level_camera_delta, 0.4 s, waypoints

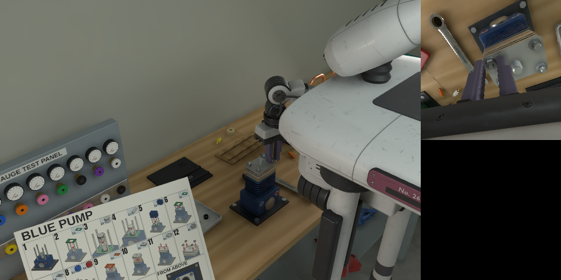R 164 746 1049, -1 100 0, -86 -1 -51, 18. Base. Camera 1751, -2 54 84, 100 3 0

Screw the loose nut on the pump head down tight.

R500500500500387501500
